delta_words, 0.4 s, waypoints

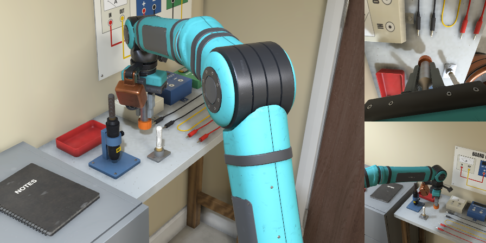R -85 641 1173, 0 100 0, 94 0 -33, 22. Camera 723, 1 50 87, 100 -3 0

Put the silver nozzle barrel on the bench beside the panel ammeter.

R down 36 tipaway 0 close 22
